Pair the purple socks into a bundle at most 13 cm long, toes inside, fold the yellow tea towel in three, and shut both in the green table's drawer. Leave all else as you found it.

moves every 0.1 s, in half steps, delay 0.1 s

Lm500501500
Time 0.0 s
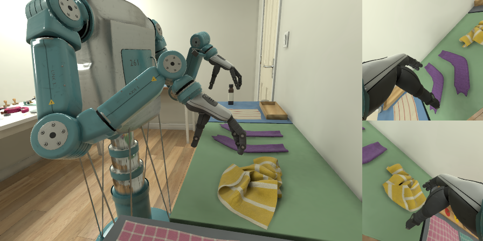C518 R521560362500600500594500467096t515488623i521606624m504606625e436543345 L545538462500600500406500533096t515512623i521394624m504394625e495545506

R509502500t500506501i500494501m500494500 L493506486500506500500t500494501i500506501m500506500
R525504498500498500500t500511501i500489501m500488500 L483516466500512500500t500489501i500511501m500512500
R540506499500496500500t500511501i500488501m500488500 L470526445500520500500t500489501i500512501m500512500
R549508498500496500500t500512500i500488500m500488500 L461534431498526499500t500487500i500512500m500512500
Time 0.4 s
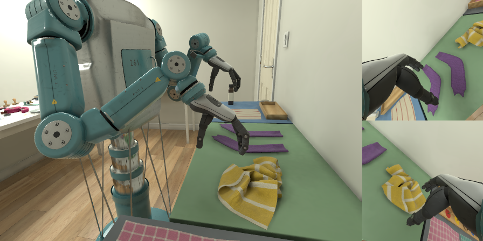C518 R524560362500600500595500468086t515496624i521597626m504598625e438542345 L543540457500600500408500538087t515504624i521403626m504402625e494546505

R554508498500496500500t500512500i500489500m500488500 L458536423498530499500t500488500i500511500m500512500
R556508497500496500500t500512500i500489500m500488500 L458538423498530499500t500488500i500511500m500512500
R556508497502494501500t500513500i500489500m500488500 L459536422498530499500t500487500i500511500m500512500
R556510497t500501500i500499500m500499500 L457538421498530499500t500496500i500502500m500501500
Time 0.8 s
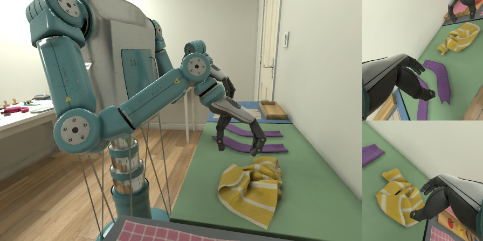C518 R534562362499600500595501470062t515508624i521585626m504585625e447541347 L535547443501600500416501555062t515492624i521415626m504415625e489548502

R555508499500496500500t501511499i500494499m500497499 L457536421498530499500t501484498i500509499m500504499e506498496
R555508499499496502500t500501500i500497500m500497500 L456538423498530499500t500499500i500504500m500504500e511496494
R556508497500494500500t500504500i500495500m500495500 L458538423498530499500t500497500m500505500e510498487
R554510496500494500500t499501500m500495500 L459536422497530501500t500499500i500502500m500501500e518494484
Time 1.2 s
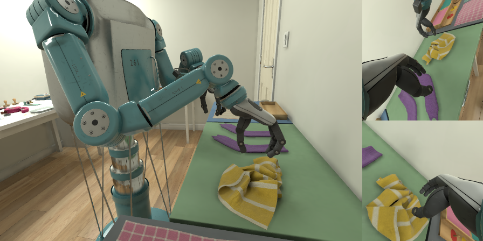C518 R547564362498600500597502474046t516517624i521577625m504579625e456538349 L525556425501600499432502573042t516480624i521424625m504422625e488549500

R554508496500496500500t500512498i500493499 L459536422497530501500t501484497i500510498m500503499e525492483
R555508499500496500500t502525495i500485497m500493499 L460536424498528499500t500501500i500501500m500501500e532488479
R549508498500496500500t500503500i500497500m500499500 L463534432498526499500e524492476
R541506497t500491502i500505501 L469526444498522499500i500495501
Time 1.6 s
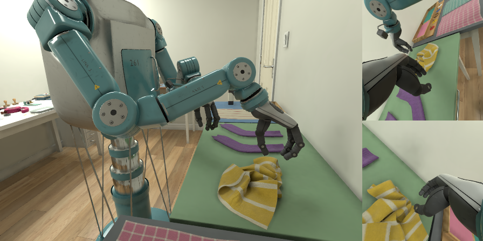C518 R557566361497600500597503477030t516527623i521570624m504574625e466534352 L518563410501600498447502585030t516473623i521430624m504425625e493547495

R528504497m500503501 L480518462499516502500
R513500501501498498500 L490508482i500499500
Li500499500
R498500499
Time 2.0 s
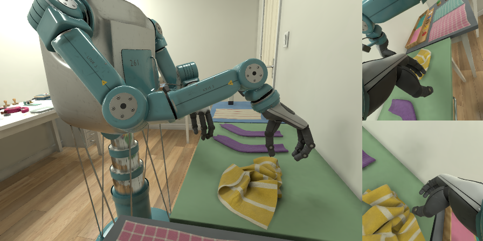C518 R563567361497600501598503479041t515519625i521575625m504575626e471532353 L513567402501600498457502590042t515482624i521425625m504424625e495547491

hold
hold
hold
B501504501
B502515505
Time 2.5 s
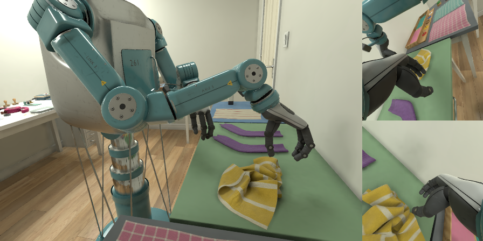C518 R563567361498600501598503479041t515518625i521575625m504575626e470532353 L513567402501600498457502590042t515482624i521425625m504424625e494547491

B504530510
B506544515
L504498506498500499500 B507553518
B508557519
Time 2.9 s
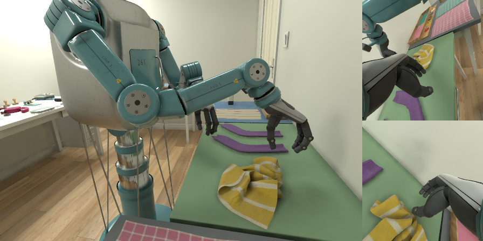C518 R570567375498600501598503482041t515518625i521575625m504575626e478532365 L520567414501600498454502589042t515482624i521425625m504424625e498547503

L500500500 B508556518
B507552517
B505543514
B504530510
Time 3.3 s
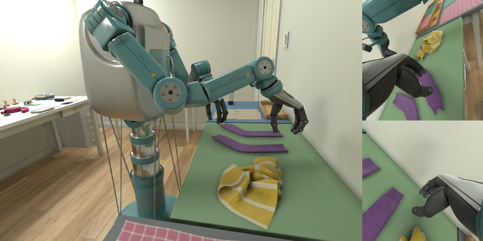C518 R585567405497600501599503487041t515518625i521575625m504575626e493532389 L532567442501600497449503586042t515482624i521425625m504424625e506547529

R497500497500500500500 B502515505
hold
R500500496
hold
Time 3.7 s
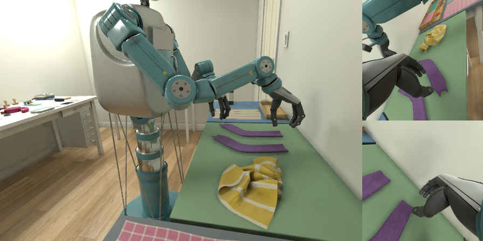C518 R590567416497600500599503489041t515518625i521575625m504575626e498532399 L536567452501600497448503585042t515482624i521425625m504424625e508547539

hold
hold
hold
hold
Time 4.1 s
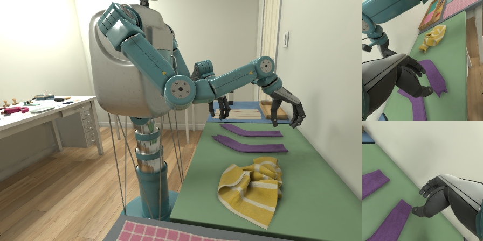C518 R590567415497600500599503489041t515518625i521575625m504575626e498532398 L536567451501600498448503585042t515482624i521425625m504424625e508547538

R500508500e499510506 L500506500e495508497
R500522500e500530515 L500520500e489526495
R500536500e500548520 L500536500e486542491
R502538501e502554519 L500538500e487548490
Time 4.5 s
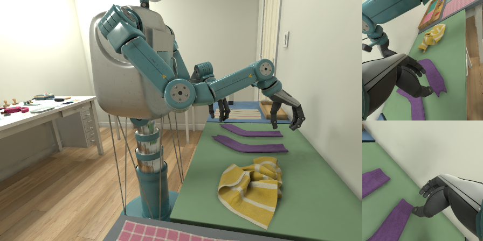C518 R589570415497600501599503489041t515518625i521575625m504575626e498534400 L536570451501600498448503585042t515482624i521425625m504424625e507549538

R500526500e501544518 L500526500e487538490
Re500524515 L500510500e488520492
hold
hold
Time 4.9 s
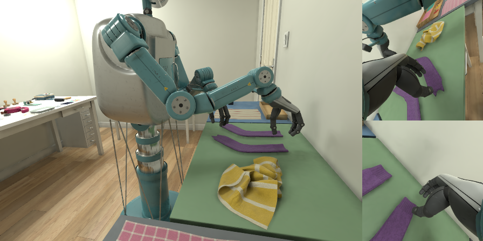C518 R590574415497600500599503489041t515518625i521575625m504575626e498543403 L536574451502600498448503585042t515482624i521425625m504424625e504557536

hold
hold
R500502500 L500504500
R502516501e499498493 L499518502e509498515
R504532502e498498486 L500534504500502500500e516494527
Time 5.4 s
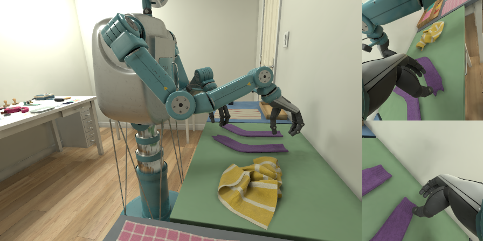C518 R590574415497600500599503489041t515518625i521575625m504575626e498543403 L536574451502600498448503585042t515482624i521425625m504424625e504556536

R504544502e498496481 L501542507500504500500e511496529
R504546502e498494481 L501544507
R504542502500498500500e499494482 L498544508500504500500
R502536501e500494485 L499538506
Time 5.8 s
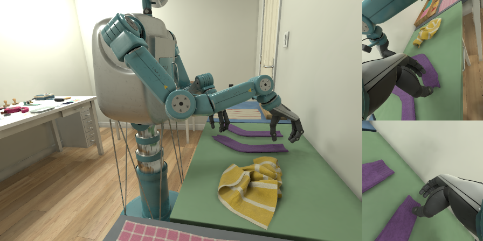C518 R590582416497600500599503489041t515518625i521575625m504575626e498542400 L536582452501600498449503586042t515482624i521425625m504424625e505556541

R502522501e501496489 L500524504
hold
R500500500
hold
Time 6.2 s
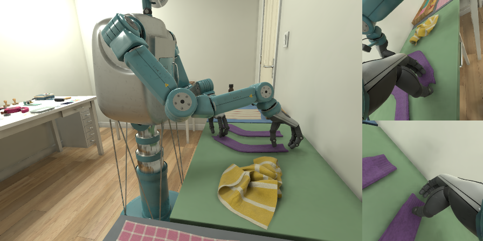C518 R591587416497600500599503490041t515518625i521575625m504575626e498541398 L536587453501600498450503587042t515482624i521425625m504424625e504556543

hold
R500502500 L500502500
R500506500 L500506500
R500510500 L500508500
R500510500 L500510500
R500510500 L500510500
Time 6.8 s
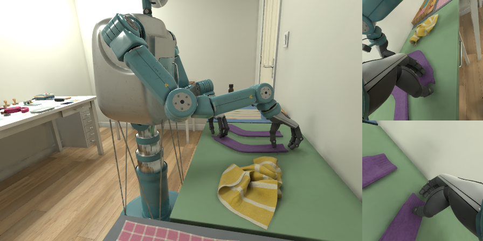C518 R591588416497600500599503490041t515518625i521575625m504575626e498541398 L536588453501600498450503587042t515482624i521425625m504424625e504556543

R500510500 L500510500
R500510500 L502510501
R500500500i500501500 L500500500
Rt500501499m500501500
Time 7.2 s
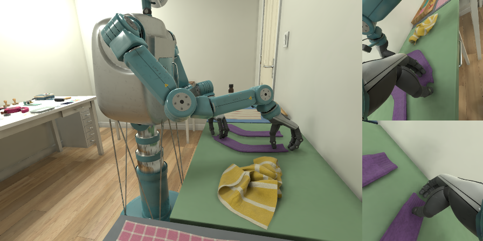C518 R591589416498600500599502490042t515518625i521574625m504575625e498541399 L536589453502600498450503587043t515482624i521425625m504424625e503556543

Lm500501500
L500500500
hold
hold
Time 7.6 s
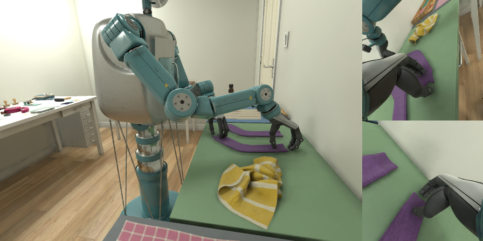C518 R591589416497600500599503490041t516519624i521575625m504576625e498542399 L536589453502600498450503587042t515482624i521425625m504425625e503556543

R498502499 L500502500
R498504499 L500504500
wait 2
R500506500m500499500 L500506500t500499500m499499500
Lm499499501
R498508499
Lt500499501
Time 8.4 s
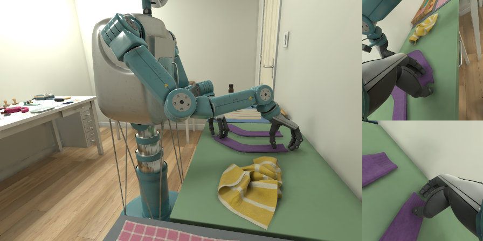C518 R591589416498600500599502490041t516519624i521575625m504575625e498542399 L536589453502600498450503587042t515482624i521425625m504425625e503556543

Rt499500501 L502508501
Lm500499500
hold
Rt499499500 Lt499499500m501500500
L500508500m501500500
Rt500503500i500498500m500497500 Lt499495500i500503500m501503500
Rt500505500i500495500m500495500 L503508499t500493500i500505500m500505500
R496510500m500495500 L503508497i500505500m500505500
R494510499t500505500i500495500m500495500 L504508495i500505500m500505500
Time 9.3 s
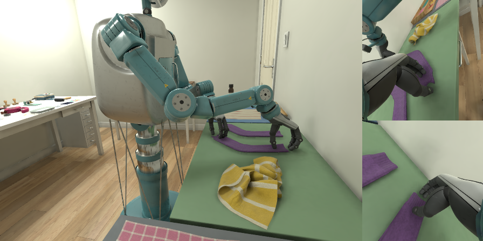C518 R591589416498600500599502490038t515520625i521575625m504573625e498542399 L536589453501600498450502587040t515482625i521427625m504427625e504556543

R492510498t500505500i500495500m500495500 L504508495t500492499i500505500m500505500
R491510500t500505500i500495500m500495500 L504506495t500492499i500505500m500505500
R491510500t500505500i500495500m500495500 L504506495t500492499i500505500m500505500
R491510500t500505500i500495500m500495500 L503506495t500494500i500505500m500505500
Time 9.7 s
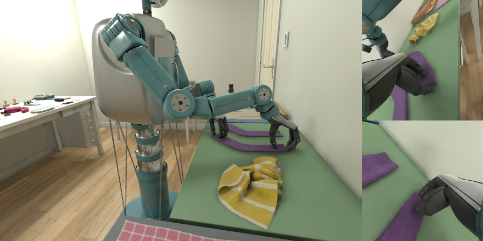C518 R590589416498600500599502490028t515524625i521570625m504566625e497542398 L536589452501600498450502587029t515477625i521433625m504433625e504556542

Rt500506500i500494500m500495500 L503506495t500495500i500505500m500505500
R494510499t500505500i500494500m500495500 L504506495t500495500i500506500m500505500
R492510498t500506500i500494500m500495500 L504508495t500493500i500506500m500505500
R491510500t500506500i500494500m500495500 L504508495t500493500i500506500m500505500
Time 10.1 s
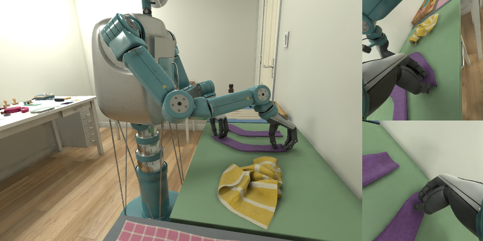C518 R589589416498600500599502490018t515529625i521564626m504561625e496543398 L537589451502600498451503587019t515472625i521438626m504439625e504556541

R493510501t500506500i500494500m500495500 L504508495t500492500i500506500m500505500
R494510499t500506500i500493500m500495500 L504508495t500491499i500506500m500505500
R494510499t500507500i500493500m500495500 L504508495t500490499i500507500m500505500
R494510499t500507499i500493499m500494499 L503508495t500491499i500507499m500505500
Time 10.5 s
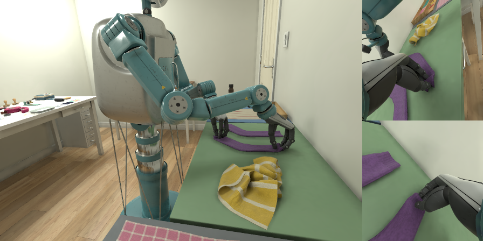C518 R587589416497600500599503490006t515535625i521557626m504555626e495543397 L537589450501600498451503587007t515467626i521445626m504445626e505556540

R494510499t500505499i500493499m500494500 L502508496t500493499i500507498m500505499
Rt500502499i500493499m500495500 Lt501492499m500505500
Rt500507498i500496498m500499499 L503508499t501491499m500505500
Rt501513496i499493497m500497497 Lt501491497i499505498m500501499
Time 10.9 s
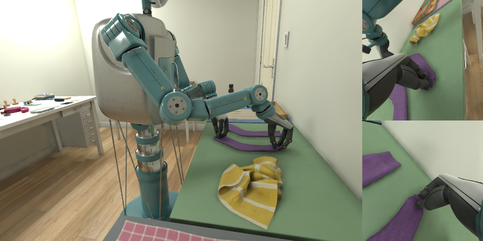C518 R586589417497600500599503490000t515538625i522552626m504550626e494544397 L538589449502600498451503587000t514463626i522449626m504450625e505556539

Rt501519494i498490496m500496497 Lt502484495i499509497m500503498
Rt502519494i498489496 Lt502479492i498512495m500505497
hold
Ri499488495
Li499512495
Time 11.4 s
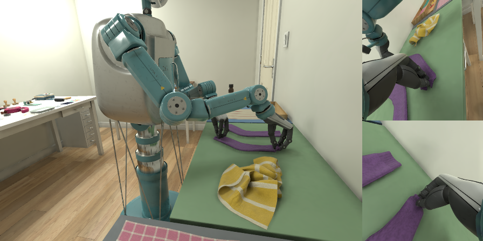C518 R586589417497600500599503490000t515539625i521553626m503550625e494544397 L538589449502600498451503587000t514462626i521450626m504451625e505556539

R499508497m501495497 L502506501
R499492497 L501490503
R499470497 L501470503
R502442501 L501442503
R501424507 L500424504
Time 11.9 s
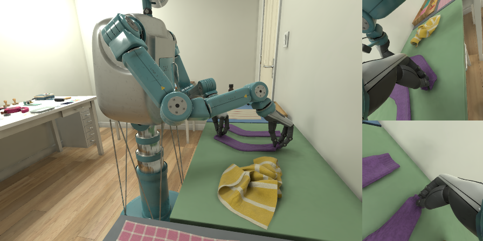C518 R586585416497600500599503490000t515540625i521553626m504551625e494544396 L538585449502600498450503587000t513462626i520450625m504451625e506556539

R504422520501502498500 L505422522502502501500e533486504
R508432535501506498500 L510432544e539482525
R512454554500508500500e532480517 L516454567502502501500
R514474566498508499500e534480522 L516476580501504503500
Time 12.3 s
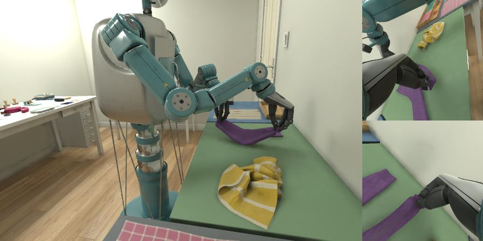C518 R587570421498600501599502487000t515540625i521553626m504551625e498541397 L539570456501600498451502587000t513462626i520450625m504451625e512553540

R514488566499508497500e529488533 L517490583503504503500
R515496564501508498500 L516494580504504502500
R512498554501506498500 L514498566
R508498541499504497500 L511498549502502501500
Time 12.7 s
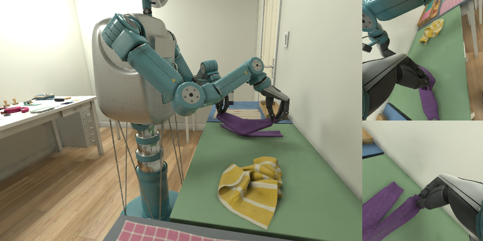C518 R590568435499600500598501482000t515540625i521553626m504551625e504538404 L543567473500600500454500589000t513462626i520450625m504451625e513550555

R503498521 L507500528502502501500
R501500507500502500500
hold
hold
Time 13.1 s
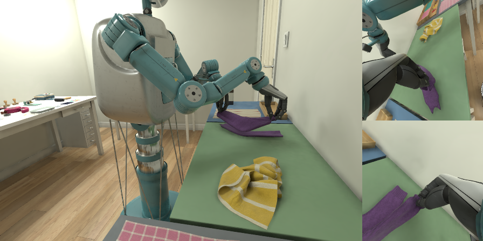C518 R591567439500600500598500480000t515540625i521553626m504551625e506538408 L544567478500600500455500589000t513462626i520450625m504451625e513549562

hold
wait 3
R505522504 L503520503
R510542511 L507542510
R517554521 L515554520
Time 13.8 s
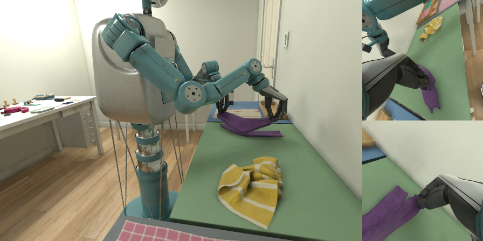C518 R591570440500600500598500480000t515540625i521553626m504551625e505538408 L544570478500600501454499589000t513462626i520450625m504451625e513549562

R524552529 L522554528498500499500
R528552535e518486533 L526552534
R529548538e525476527 L528548535
R523544531e526474521 L525542531
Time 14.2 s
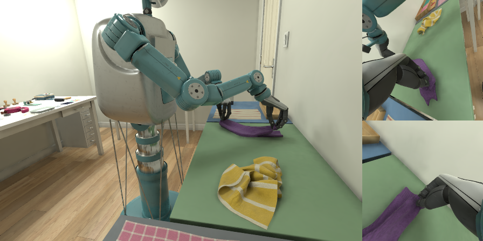C518 R596581446500600500598500480000t515540625i521553626m504551625e508537415 L549581484500600500455500589000t513462626i520450625m504451625e508548568

R519536522e520478518 L520536524
R510522511e511486509 L509522513
hold
hold
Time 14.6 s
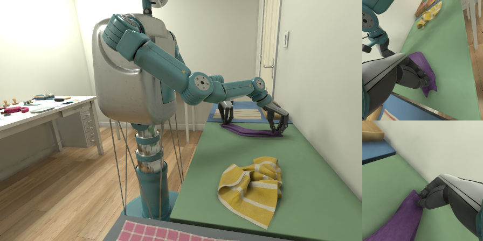C518 R600587450500600500598500480000t515540625i521553626m504551625e512532419 L552587488500600500454500589000t513462626i520450625m504451625e507546572

R500500500500498500500 L500500500
R500500500
hold
R501500498t502514495i500491496m500498498 L499500502t503484494i500509496m501502498
R504500500t501498499i501505500m500510501 L498500504t502500498i501494500m500489500
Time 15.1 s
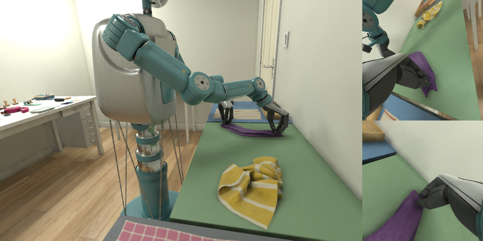C518 R600587450500600500598500481000t515540625i521553626m504551625e512532418 L552587488500600500454500589000t513462626i520450625m504451625e507546572

R507498499t500480500i500516500m500520501e507490499 L497498505t502518500i501477501m500475501
R507496499t500473500i499521500m501524501e511486496 L497498505t501525500i500473500m500472501
R508498497i499521499m501516499e509486495 L497498507t501524500m500480500
R507498499i500514499m500512499e510488498 L497498507t500512499i500488499m500490499
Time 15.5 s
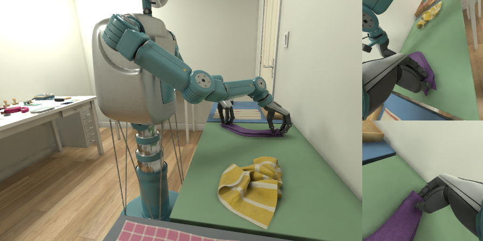C518 R601587450500600500598500481025t515526625i521566626m504568626e513530418 L552587489500600500454500589027t515474625i521432626m504430626e507546573

R507498499t500496499e508488497 L497498507
R508496497e508488497 L497498505
R505486498e509488491 L496488505496500498500
R502468496e508484477 L497472505489500495500
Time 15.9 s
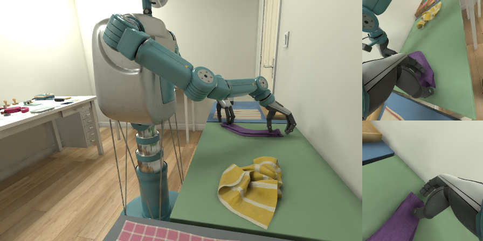C518 R602587450500600500598500481050t515515624i521580625m504579625e515528418 L551586490500600500454500589050t515486624i521421625m504421625e506545575

R494454489500492500500e505486456 L497460505484500492500
R488450473500480500500e496490437 L498460504484500492500
R485456460500472500500i500499500 L499470502487500494500
R482468454500468500500
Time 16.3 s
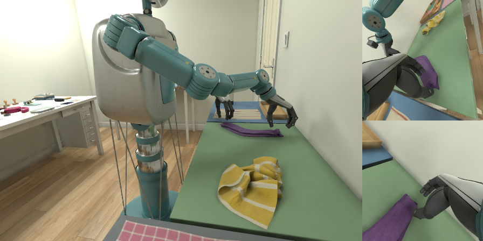C518 R602578447500600500599500487050t515514624i521580625m504580625e516525409 L551579491505599490455511589050t515486624i521421625m504420625e504543580

R480478453502466501500
R481482451502466501500
R483480450500466500500
R481480451499466502500
